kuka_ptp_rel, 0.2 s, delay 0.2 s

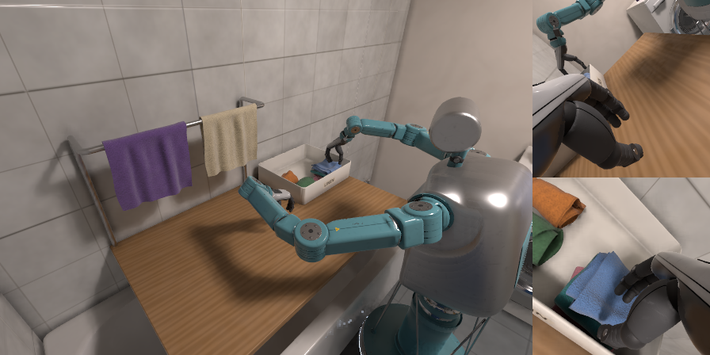R joints 104 31 -81 80 68 -82 50, 650 -166 120, -18 0 -98, 98 -2 -18, 45, tips 16 17 124, 21 77 125, 4 76 125. L joints 88 56 -65 68 127 -90 -81, 545 315 103, -2 -23 -97, 6 97 -23, 36, tips 15 -21 124, 21 -72 125, 4 -72 125. Torso joints 186. Base. Camera -23 921 762, 64 -57 -51, -67 -74 -1

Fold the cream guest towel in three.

R: PTP_REL {A1 1.25, A2 1.45, A3 1.40, A4 5.93, A5 -1.00, A6 -0.24, A7 1.70}
R: GRIP(44.8)
L: PTP_REL {A1 0.00, A2 0.06, A3 0.02, A4 0.12, A5 0.01, A6 0.03, A7 0.05}
L: GRIP(36.1)
